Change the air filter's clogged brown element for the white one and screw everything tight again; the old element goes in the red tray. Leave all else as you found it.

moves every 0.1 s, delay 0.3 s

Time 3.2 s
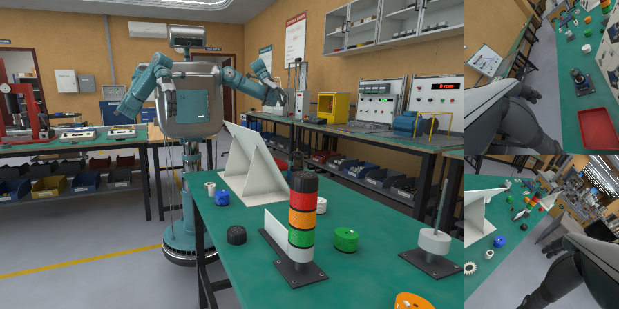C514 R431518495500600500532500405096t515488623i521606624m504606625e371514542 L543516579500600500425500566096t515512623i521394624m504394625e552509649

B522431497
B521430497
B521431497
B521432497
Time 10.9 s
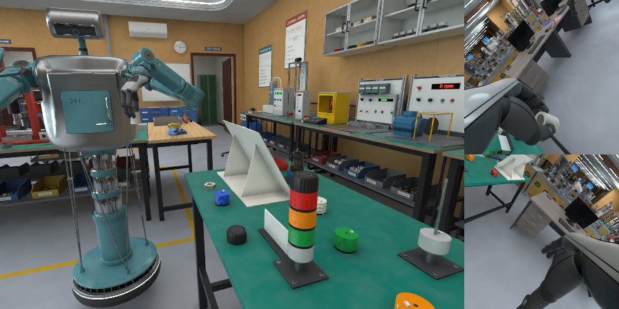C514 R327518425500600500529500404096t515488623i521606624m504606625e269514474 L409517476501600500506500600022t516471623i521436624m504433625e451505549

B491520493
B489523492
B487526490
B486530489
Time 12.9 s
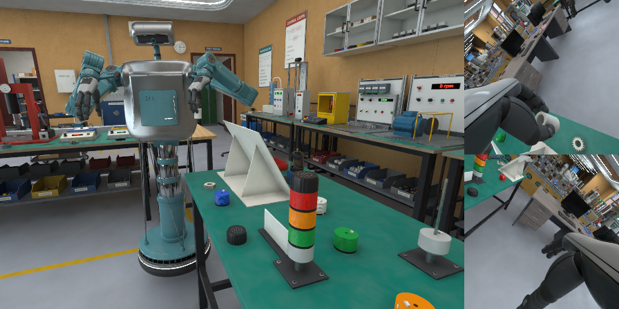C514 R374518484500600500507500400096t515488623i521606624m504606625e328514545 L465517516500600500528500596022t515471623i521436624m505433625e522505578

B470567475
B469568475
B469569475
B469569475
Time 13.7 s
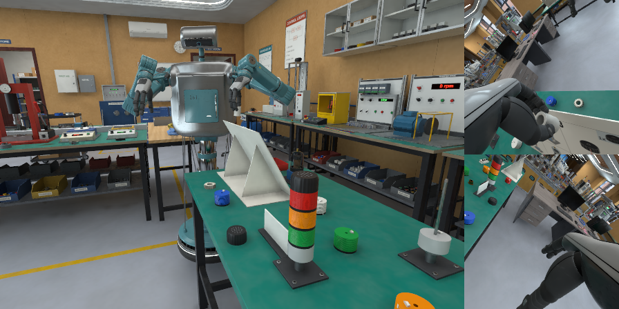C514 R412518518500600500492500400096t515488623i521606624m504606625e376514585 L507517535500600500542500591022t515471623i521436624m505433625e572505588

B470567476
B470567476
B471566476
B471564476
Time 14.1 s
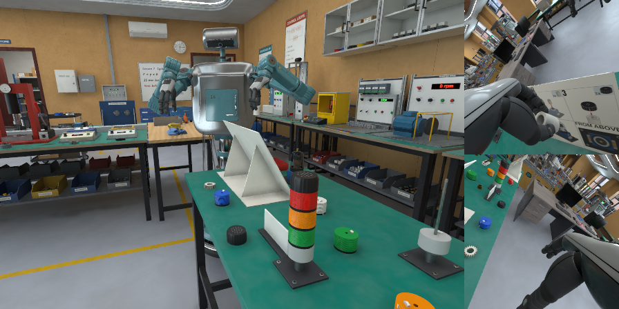C514 R433518532500600500484500401096t515488623i521606624m504606625e402514602 L529517542500600500548500587022t515471624i521436624m505433625e598505590

B472563477
B472561478
B473559479
B474557479
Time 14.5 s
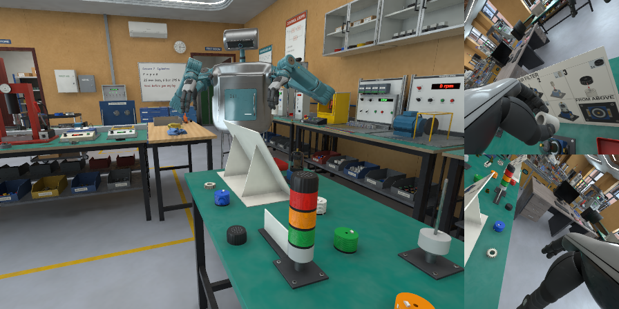C514 R454518544500600500477500403096t515488623i521606624m504606625e428514616 L551517548500600500555500584022t515471624i521436624m505433625e623505590

B475556480
B476553480
L500500500 B477550481
B478548483
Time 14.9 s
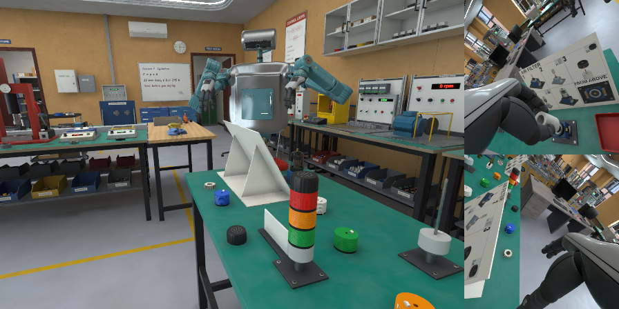C514 R474518554500600500471500404096t515488623i521606624m504606625e452514627 L570517551500600499560500580022t515471624i521436624m505433625e645505589

B479546484
B480542485
B482539485
B484536486
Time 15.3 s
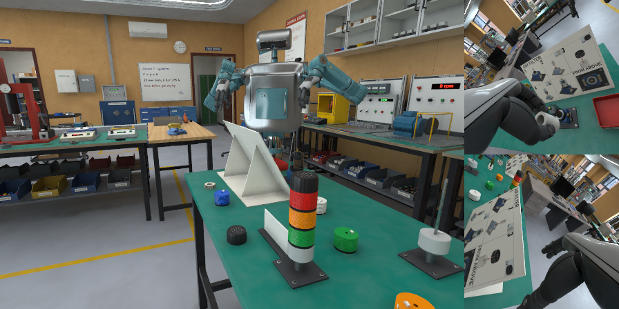C514 R491518561500600500466500406096t515488623i521606624m504606625e473514635 L587517553500600499564500577022t515471624i521436624m505433625e664505587

B485533488
B486530490
B487527491
B489523491
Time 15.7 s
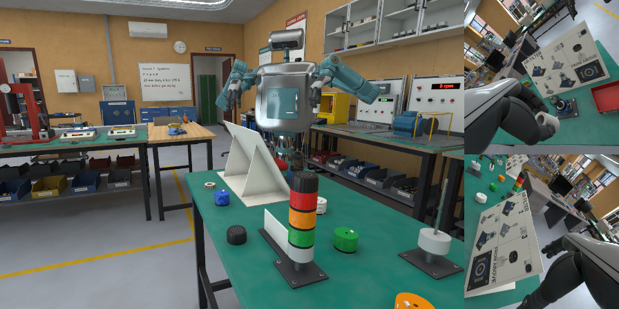C514 R503518566500600500462500408096t515488623i521606624m504606625e489514641 L599517554500600500567500574022t515471624i521436624m505433625e677505585

B491519492
B493516494
B494513496
B496509497
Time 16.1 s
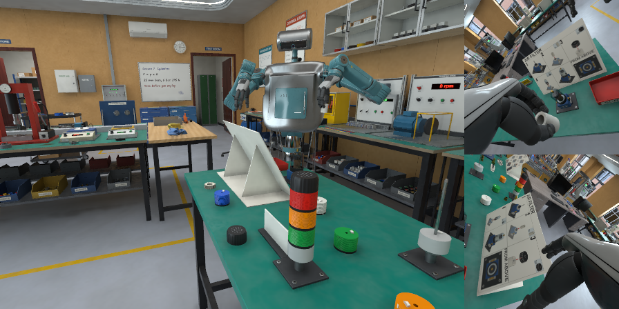C514 R512518569500600500459500409096t515488623i521606624m504606625e499514644 L607517554500600499569500572022t515471624i521436624m505433625e686505583

B498505498
hold
B500504498
B502509494
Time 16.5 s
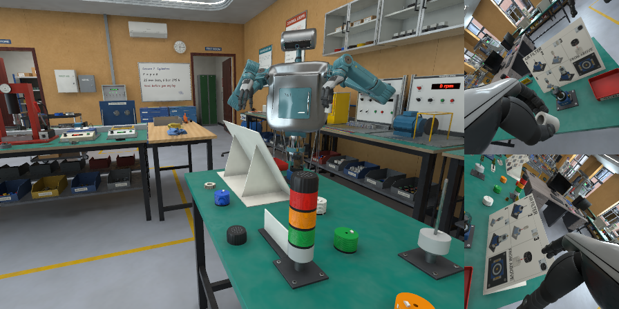C514 R516518570500600500459500409096t515488623i521606624m504606625e504514645 L611517554500600499570500571022t515471624i521436624m505433625e690505582

B504515490
B505521487
B506527484
B508532481
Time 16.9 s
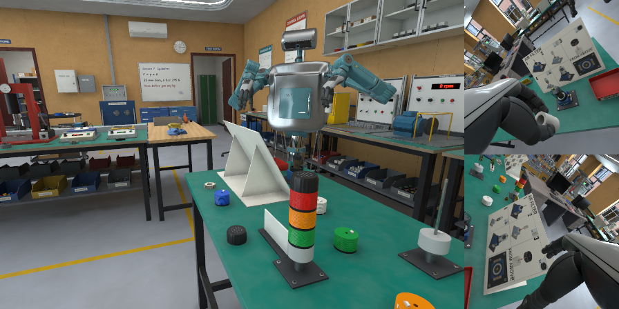C514 R516518569500600500457500410096t515488623i521606624m504606625e506514645 L611517552500600499571500570022t515471624i521436624m505433625e691505578

B509537478
B511542474
B512546471
B513550469
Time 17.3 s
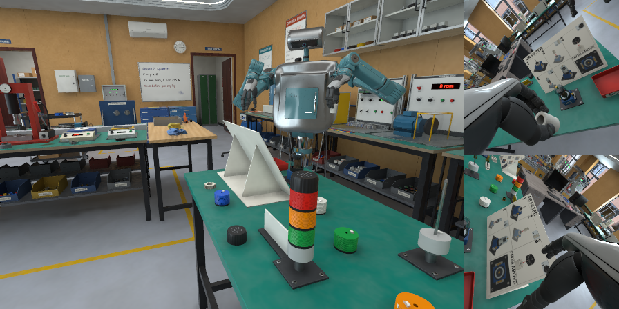C514 R521518566500600500452500412096t515488623i521606624m504606625e515514642 L615517543500600499575500566022t515471624i521436624m505433625e696505565

B514554467
B515558464
B516561462
B518563460
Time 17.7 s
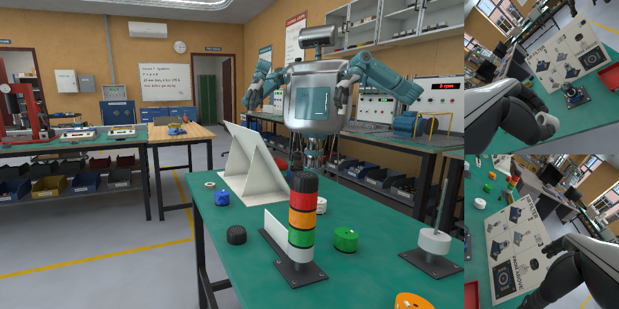C514 R528518560500600500444500417096t515488623i521606624m504606625e529514636 L619517529500600499581500559022t515471624i521436624m505433625e702505543

B518566459
B519568458
B519569457
B519570456
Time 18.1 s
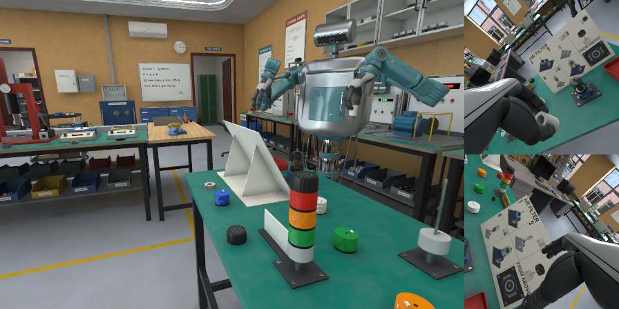C514 R536518551500600500435500424096t515488623i521606624m504606625e546514627 L623517509500600499587500549022t515471624i521436624m505433625e707505514

B519571456
B520571456
B520570456
B519569457
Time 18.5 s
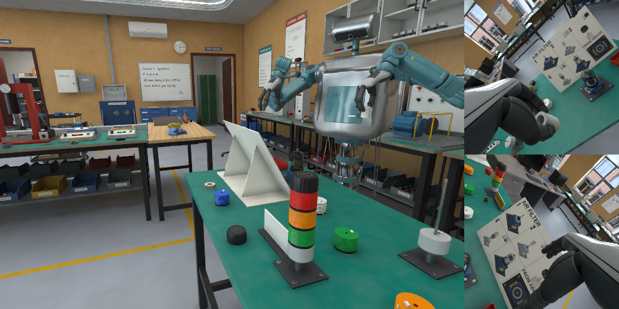C514 R543518541500600500425500434096t515488623i521606624m504606625e564514614 L624517488500600499593500537022t515471624i521436624m505433625e708505481

B518568458
B518567459
B517565460
B517562461
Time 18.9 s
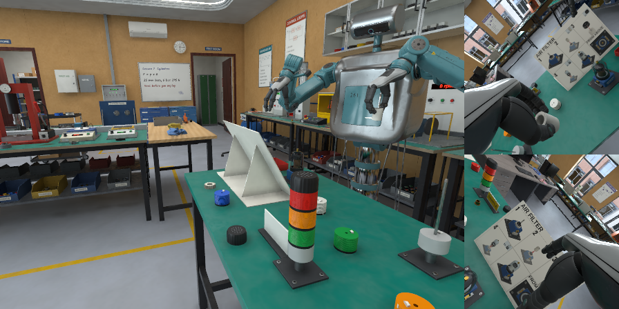C514 R549518529500600500417500444096t515488623i521606624m504606625e579514600 L622517466500600499597500524022t515471624i521436624m505433625e704505448

B516558463
B515555466
B513551469
B512547471
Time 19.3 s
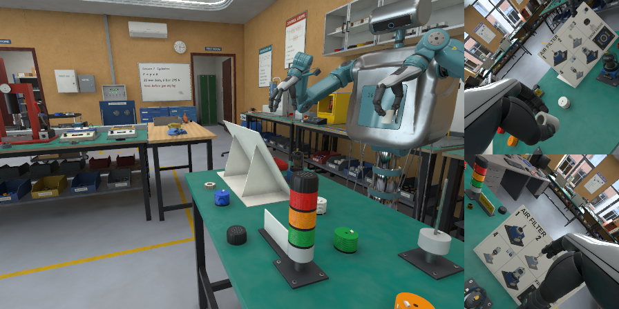C514 R554518519500600500411500454096t515488623i521606624m504606625e591514585 L618517447500600500599500512022t515471624i521436624m505433625e698505420

B511543473
B510538476
B508533480
B507528483
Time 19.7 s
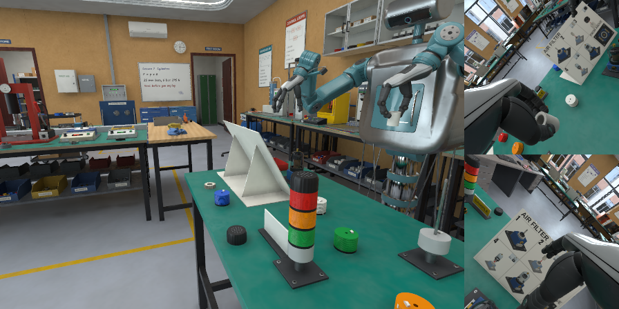C514 R556518510500600500407500463096t515488623i521606624m504606625e599514573 L614517433500600500600500503022t515471624i521436624m505433625e690505399

B505522486
B504517490
B502511493
B501505497
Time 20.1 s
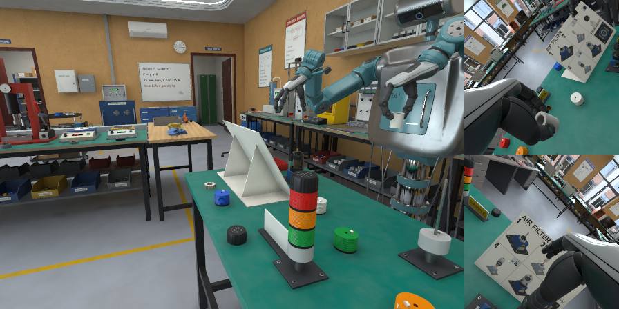C514 R557518505500600500405500468096t515488623i521606624m504606625e604514565 L611517425500600500600500498022t515471624i521436624m505433625e685505386

hold
hold
hold
hold
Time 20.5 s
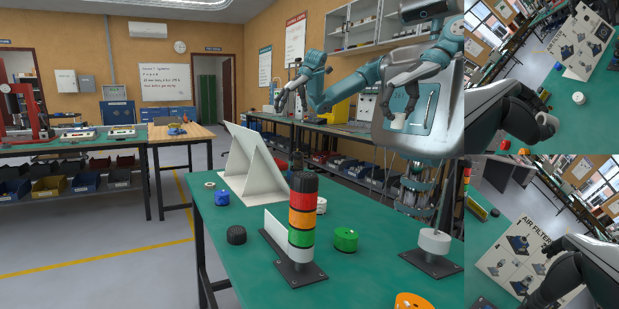C514 R557518504500600500405500469096t515488623i521606624m504606625e604514563 L610517423500600500600500497022t515471624i521436624m505433625e684505384

hold
R500503500 L500503500
R500510500e501513496 L499510500e499510500
R499518500e500523494 L499518500e497520499
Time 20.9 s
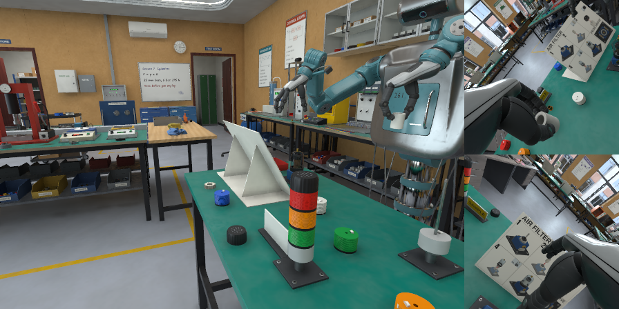C514 R557518504500600500405500469096t515488623i521606624m504606625e604514563 L610517423500600500600500497022t515471624i521436624m505433625e684505384

R499525499e500530494 L499525500e497526499
R499528500e501531496 L499528500e500526499
R500526500e500529496 L501526500e500524498
R500523500e498527496 L501522500e498523498
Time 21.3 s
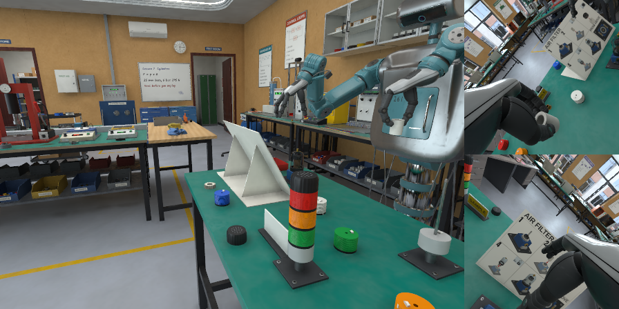C514 R557525504500600500405500469096t515488623i521606624m504606625e605522562 L609524423500600500600500497022t515471624i521436624m505433625e684512383

R500522500e498526495 L500521499e497523498
R500522500e498526495 L499521499500500499500e497522498
R500519500e497524495 L500520500e496521497
R500518500e496524495 L501519501500500500500e497521497
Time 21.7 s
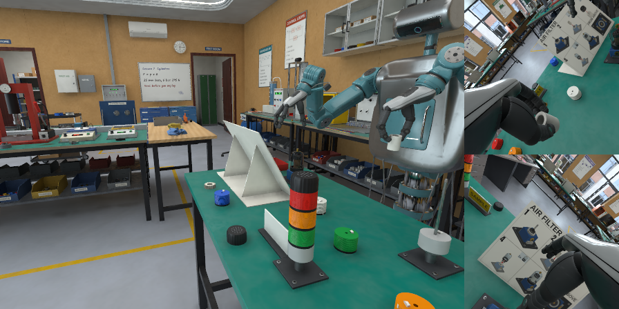C514 R557535504500600500405500469096t515488623i521606624m504606625e605535560 L610534423500600500600500497022t515471624i521436624m505433625e683522383

R500516500e496523493 L501517501e496520497
R501510500e496518492 L500510500e495515497
R501502500e498508495 L500502500
Re500501498
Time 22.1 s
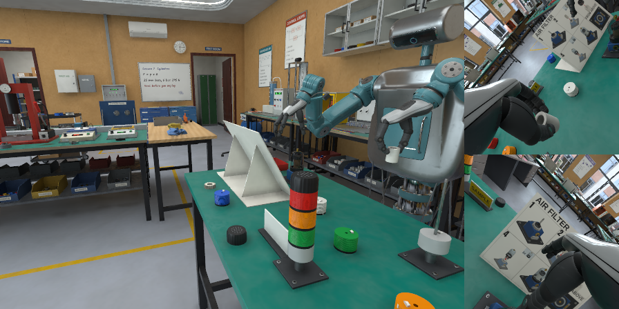C514 R557543504500600500405500469096t515488623i521606624m504606625e603545558 L610542423500600500600500497022t515471624i521436624m505433625e682531381

hold
hold
hold
hold
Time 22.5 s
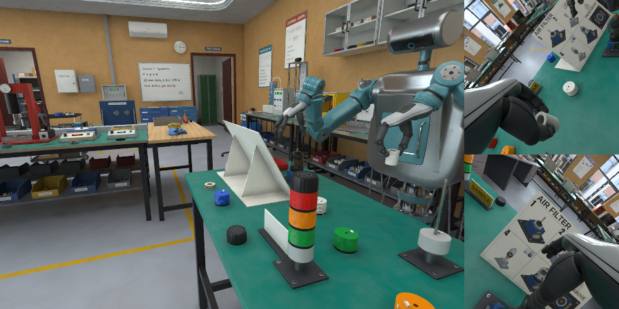C514 R557543504500600500405500469096t515488623i521606624m504606625e603547557 L610542423500600500600500497022t515471624i521436624m505433625e681532381

Li501504499m499505498
Ri501500500m501500500
Ri502500500
Rm502500500
hold
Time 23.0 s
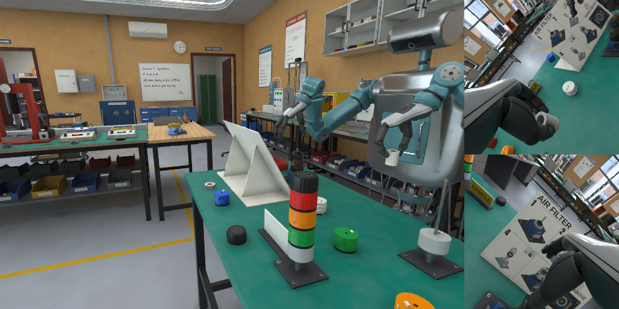C514 R557544504500600500405500469096t515488623i521606624m504606625e603547557 L610543423500600500600500497022t516471624i521436625m504433625e681532381

Ri501500500
hold
hold
R503502503500513500500t500502501i500495501m500498500e493493510
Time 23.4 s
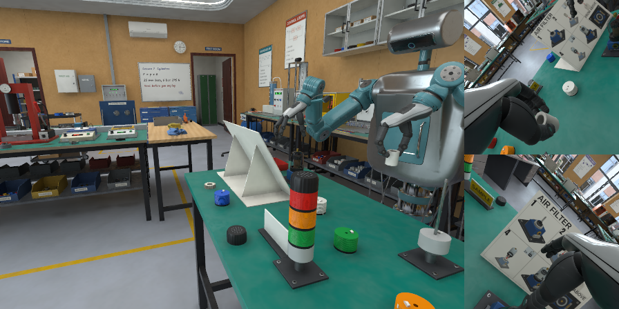C514 R557544504500600500405500469096t515488623i524605624m506606625e603547557 L610543423500600500600500497021t516471624i522437624m503433625e681532381

R506504506500526500500t500507501i500489501m500492500e478469531
R507505509500532500500t500512501i500486501m500488500e468444542
R507507512500535500500t500513501i500489500m500488500e470429535
R508508512499537499500t500510501i500496500m500490500e477425518
R508508512499539499500i500497500m500495500e484428503
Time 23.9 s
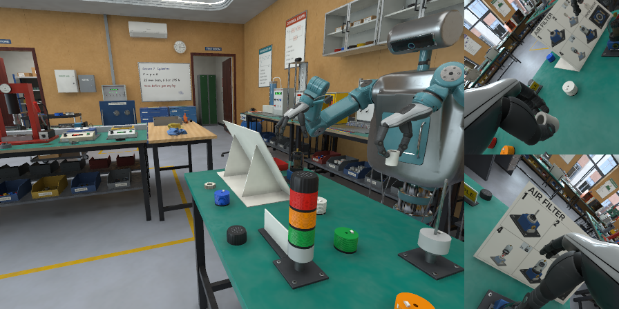C514 R559545505499600500400499497089t515493624i524595626m506599625e596535567 L610543423500600500600500497021t516471624i522437624m503433625e681532381

R509508514499545499500t500502498i500499500m500496500e491435489
R510509516500552499500t500501500i500495500m500495500e497444478
R511509517500556500500t500496500i500501500m500499500e501456474
R512510516500556500500t500501500i500499500m500499500e502472475
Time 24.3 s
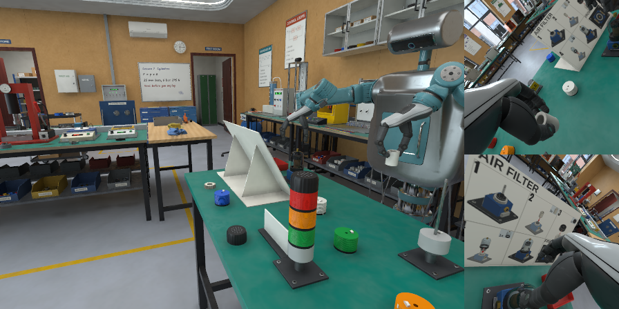C514 R563549510500600500415500552071t515504625i524589626m506590625e588506570 L610543423500600500600500497021t516471624i522437624m503433625e680532381

R509507511500540500500t501516499i500494500m500494499e502485486
R504503504500518499500t501531497i499486500m500487498 L500500500
Rt500497499i500502500m500502500
Rt499488500
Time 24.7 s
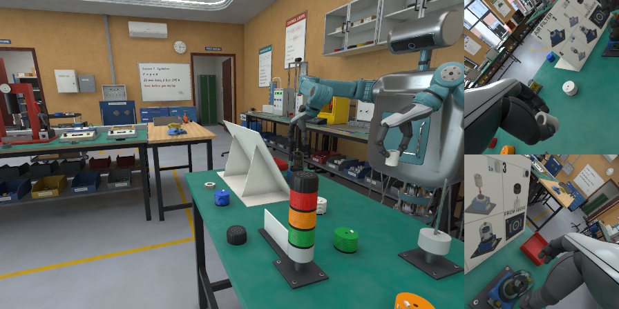C514 R567552517499600500471500596066t515506625i524587626m506587625e589493561 L610543423500600500600500497021t516471624i522437624m503433625e680532381

hold
Lt499492498i499504499
R500501500t500501500i500500499m500499500
R500514499i500499500e500500495
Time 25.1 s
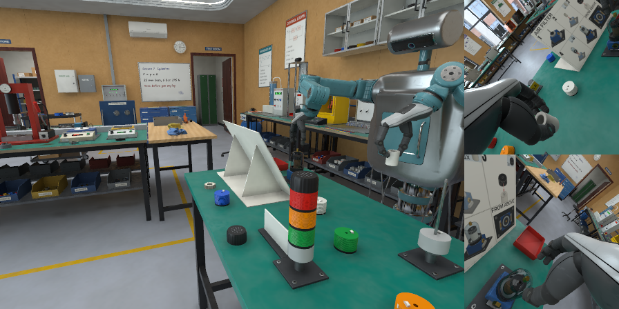C514 R568552517500600500475500597066t515507625i524588626m506588625e589493561 L610543423500600500600500497021t516471624i522437624m503433625e681532381

R499531499t501513499i500495500m500494499e501497490
R498541499t500502500i500496500m500497500e501499486
R499540499t500505500i500491500m500493500e501504487
R500528500t500503500i500489500m500489501e500507491
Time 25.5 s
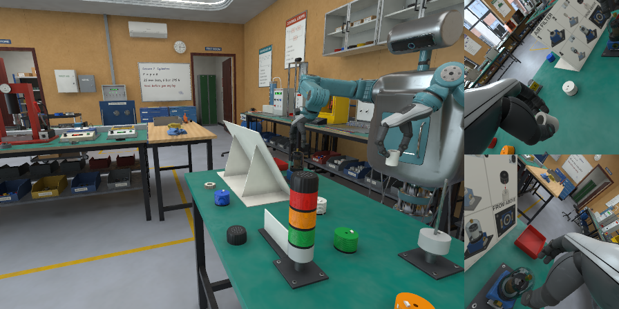C514 R568559516500600500475500597063t515509625i524587625m506586625e589492559 L610543423500600500600500497021t515471624i522437624m503433625e681532381

R500512500t500506500i500494500
Rt500502500i500499500m500499500
R500501499500499500500t501520497i499492499m500493498
R500501499500490500500t503536491i498484497m500485495
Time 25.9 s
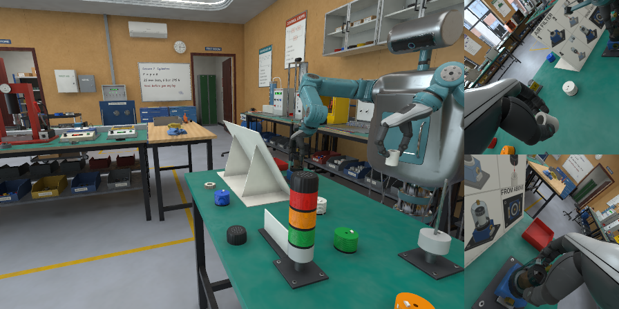C514 R567570517500600500475500597051t515512624i524578625m506578626e589494555 L610543423500600500600500497021t515471624i522437624m503433625e681532381

R500501500500477500500t504544486i498479495m500480493
R500501501500463500500t503542486i498478495
R499501500500453500500t499543485i499476494m500478493
R498501500500447500500t497543485
